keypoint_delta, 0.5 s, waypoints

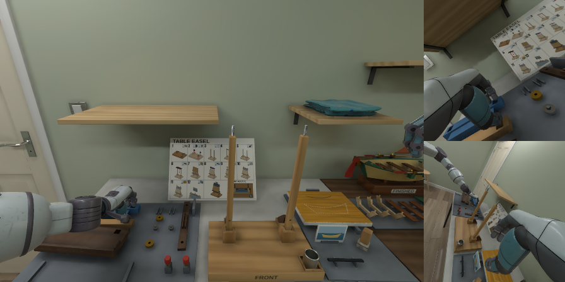R 510 181 401, -17 98 12, -80 -21 56, 54, tips 21 21 153, 34 95 155, 9 96 155. L -326 523 633, 0 91 42, 0 42 -91, 34, tips 21 -31 154, 30 -85 155, 6 -85 155. Base. Head 0 20. Camera 1388, 0 34 94, 100 0 0

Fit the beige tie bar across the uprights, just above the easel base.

R500500500t500500500 L500513500500502496501498504t501502500i500501499 E499500
